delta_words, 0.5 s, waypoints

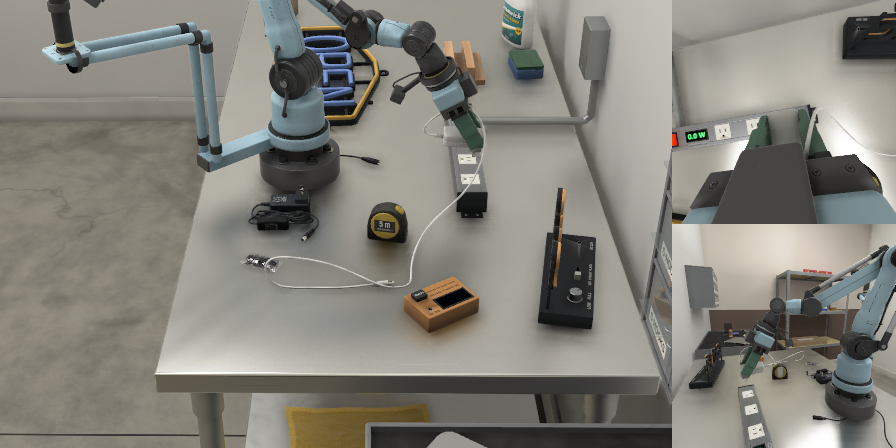R 234 917 1686, 49 87 -1, -3 0 -100, 40. Camera 1053, -1 55 84, 100 2 0

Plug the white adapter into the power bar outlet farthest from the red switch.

R left 2 down 44 tipaway 0 close 10
